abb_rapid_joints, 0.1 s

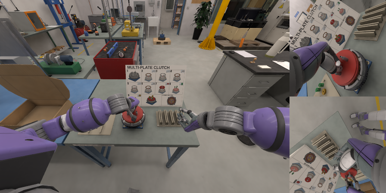R joints 89 57 -108 128 49 -44 -125, 410 -91 1021, 75 57 -33, -36 -6 -93, 14, tips 14 23 124, 24 50 125, 7 52 125, -10 43 56. L joints 34 48 -48 123 19 -77 37, 413 177 958, 9 20 -98, -96 28 -3, 9, tips 15 -30 124, 15 -62 125, 7 -45 63, -10 -42 56. Torso joints 539. Base. Head 14 45. Camera 83 19 1437, 69 17 -70, 24 -97 0
T_ROB_R: MoveAbsJ [89.2,57.4,-108.1,128.2,48.8,-43.6,-125.1], vmax, fine, tool0;
T_ROB_R: g_MoveTo 13.5;
T_ROB_R: Set_thumb [13.5,22.7,123.8];
T_ROB_R: Set_index [24.2,50.3,125.3];
T_ROB_R: Set_middle [6.9,52.2,125.3];
T_ROB_R: Set_ring [-10.3,42.9,55.8];
T_ROB_L: MoveAbsJ [33.9,47.7,-47.9,123.2,18.7,-76.7,37.1], vmax, fine, tool0;
T_ROB_L: g_MoveTo 8.5;
T_ROB_L: Set_thumb [14.8,-30.0,124.4];
T_ROB_L: Set_index [15.3,-62.2,125.2];
T_ROB_L: Set_middle [6.5,-44.9,63.4];
T_ROB_L: Set_ring [-10.1,-42.4,55.6];
Set_torso [538.9];
Set_base [0.0,0.0,0.0];
Set_head [13.8,44.6];

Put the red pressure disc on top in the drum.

T_ROB_R: g_MoveTo 13.6;
T_ROB_R: Set_thumb [13.4,22.9,123.9];
T_ROB_R: Set_index [24.2,49.9,126.5];
T_ROB_R: Set_middle [6.8,52.4,125.2];
T_ROB_R: Set_ring [-10.2,42.5,55.8];
T_ROB_L: MoveAbsJ [33.5,47.6,-48.0,122.7,18.1,-76.0,37.2], vmax, fine, tool0;
T_ROB_L: g_MoveTo 0.0;
T_ROB_L: Set_thumb [16.0,-45.8,119.7];
T_ROB_L: Set_index [17.3,-49.1,120.8];
T_ROB_L: Set_ring [-10.1,-42.0,56.2];
